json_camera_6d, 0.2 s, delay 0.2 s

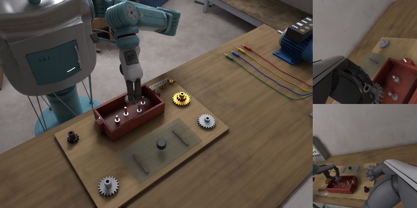R -426 -127 588, 60 -3 80, 54 75 -38, 96, tips 15 -12 123, 21 106 124, 4 106 125. L -73 -31 751, -1 70 72, -36 -67 65, 9, tips 15 -33 124, 24 -58 126, 6 -56 124. Camera 655, 3 -67 -74
{"right": {"position": [-0.426, -0.127, 0.588], "rotation": [0.589, -0.660, -0.466, 0.541, 0.750, -0.380], "gripper": 0.096, "thumb": [0.015, -0.012, 0.123], "index": [0.021, 0.106, 0.124], "middle": [0.004, 0.106, 0.125]}, "left": {"position": [-0.073, -0.031, 0.751], "rotation": [-0.934, 0.247, -0.259, -0.357, -0.674, 0.647], "gripper": 0.009, "thumb": [0.015, -0.033, 0.124], "index": [0.024, -0.058, 0.126], "middle": [0.006, -0.056, 0.124]}}

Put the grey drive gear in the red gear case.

{"right": {"position": [-0.426, -0.127, 0.588], "rotation": [0.589, -0.660, -0.465, 0.541, 0.750, -0.380], "gripper": 0.096, "thumb": [0.015, -0.012, 0.123], "index": [0.021, 0.106, 0.124], "middle": [0.004, 0.106, 0.125]}, "left": {"position": [-0.043, -0.052, 0.790], "rotation": [-0.916, 0.283, -0.285, -0.402, -0.666, 0.629], "gripper": 0.000, "thumb": [0.017, -0.047, 0.119], "index": [0.022, -0.048, 0.122], "middle": [0.006, -0.051, 0.122]}}
